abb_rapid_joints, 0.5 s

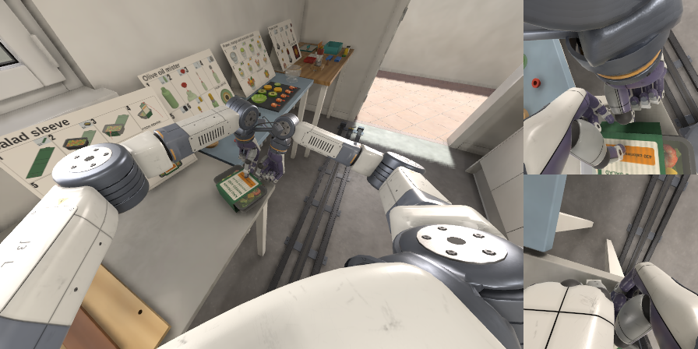R joints 50 49 -52 98 85 -91 113, 495 -174 803, -27 80 -53, 17 -50 -85, 0, tips 21 44 80, 18 48 125, 6 43 74, -10 40 66, -22 39 59. L joints 86 -12 -92 55 85 -82 27, 520 -155 834, -39 34 -85, -65 56 52, 23, tips 14 -19 124, 15 -69 125, 6 -44 68, -10 -42 60, -22 -40 55. Torso joints 595. Base. Camera 120 -31 1303, 60 -26 -76, -40 -92 0
T_ROB_R: MoveAbsJ [50.3,48.7,-52.3,98.5,85.5,-90.9,112.8], vmax, fine, tool0;
T_ROB_R: g_MoveTo 0.0;
T_ROB_R: Set_thumb [21.5,43.8,80.3];
T_ROB_R: Set_index [17.6,48.0,124.7];
T_ROB_R: Set_middle [6.0,43.4,74.2];
T_ROB_R: Set_ring [-10.0,40.3,66.1];
T_ROB_R: Set_little [-22.0,38.9,59.4];
T_ROB_L: MoveAbsJ [86.1,-11.9,-91.8,55.5,84.8,-81.9,27.0], vmax, fine, tool0;
T_ROB_L: g_MoveTo 22.6;
T_ROB_L: Set_thumb [14.2,-19.0,124.5];
T_ROB_L: Set_index [15.4,-69.3,124.8];
T_ROB_L: Set_middle [6.4,-44.0,67.7];
T_ROB_L: Set_ring [-9.7,-41.8,60.1];
T_ROB_L: Set_little [-21.6,-40.5,54.6];
Set_torso [595.2];
Set_base [0.0,0.0,0.0];

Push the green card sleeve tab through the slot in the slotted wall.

T_ROB_R: MoveAbsJ [48.8,49.0,-50.5,96.6,89.5,-89.7,110.0], vmax, fine, tool0;
T_ROB_R: Set_thumb [21.5,43.9,80.3];
T_ROB_R: Set_index [17.3,48.0,124.3];
T_ROB_R: Set_middle [6.1,43.6,74.6];
T_ROB_R: Set_ring [-10.1,40.5,66.5];
T_ROB_R: Set_little [-21.9,38.9,59.3];
T_ROB_L: MoveAbsJ [85.7,-11.3,-92.1,56.4,84.4,-81.1,27.4], vmax, fine, tool0;
T_ROB_L: g_MoveTo 7.2;
T_ROB_L: Set_thumb [15.3,-28.2,123.4];
T_ROB_L: Set_index [15.8,-65.8,124.1];
T_ROB_L: Set_middle [6.4,-44.1,67.9];
T_ROB_L: Set_ring [-9.7,-40.8,61.1];
T_ROB_L: Set_little [-21.3,-40.4,54.7];
